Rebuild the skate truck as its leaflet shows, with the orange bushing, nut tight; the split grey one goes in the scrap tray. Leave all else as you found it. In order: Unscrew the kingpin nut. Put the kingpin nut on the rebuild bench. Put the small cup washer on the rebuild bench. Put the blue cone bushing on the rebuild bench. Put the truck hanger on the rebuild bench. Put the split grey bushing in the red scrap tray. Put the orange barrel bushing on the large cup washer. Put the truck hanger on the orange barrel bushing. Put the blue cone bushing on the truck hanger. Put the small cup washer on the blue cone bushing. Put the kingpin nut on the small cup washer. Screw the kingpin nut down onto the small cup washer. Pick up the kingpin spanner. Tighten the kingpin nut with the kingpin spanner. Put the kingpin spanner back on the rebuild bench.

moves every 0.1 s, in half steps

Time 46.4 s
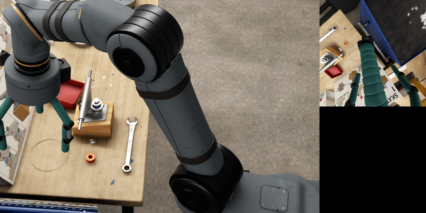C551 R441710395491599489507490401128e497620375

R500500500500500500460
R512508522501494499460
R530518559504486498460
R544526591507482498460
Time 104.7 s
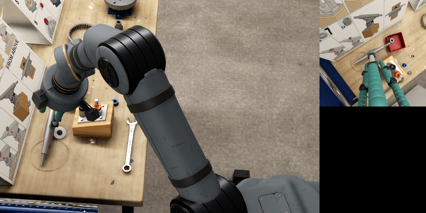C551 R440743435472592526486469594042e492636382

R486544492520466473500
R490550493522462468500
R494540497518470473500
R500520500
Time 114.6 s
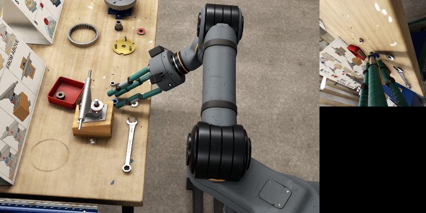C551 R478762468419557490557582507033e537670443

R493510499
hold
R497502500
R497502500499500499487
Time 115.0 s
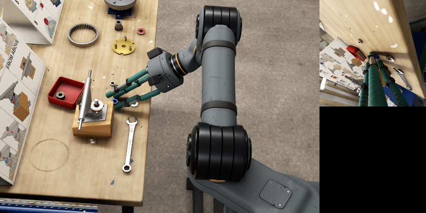C551 R478763467419557490557582507033e536671443

hold
hold
hold
hold
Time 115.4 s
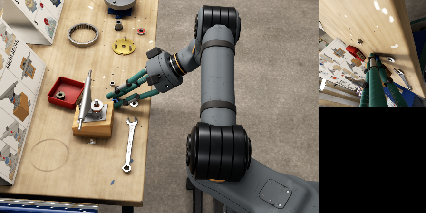C551 R477763467419558489557582507023e536671443

hold
hold
R500488500501500501507
R499470499
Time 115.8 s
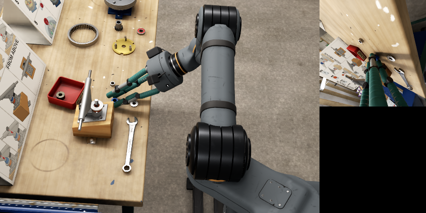C551 R477761468419557490557582507023e536670443

R497438494500502500500
R494408489499504499500
R489394473499506499500
R479396455499506501500
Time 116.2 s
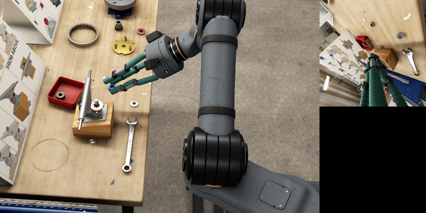C551 R476742464419558494558581505023e534654434

R469418437499504501500
R463444426499502501500
R464478430497502503500
R473504444499502501500
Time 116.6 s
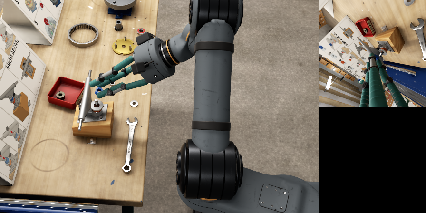C551 R469732449418557496557582503023e529641420

R485510469
hold
hold
R500500500
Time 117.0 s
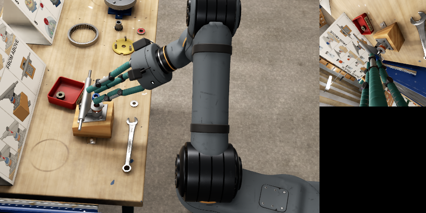C551 R467733447418558496558582502023e528641418

hold
hold
R500502500499502501500
R500506500
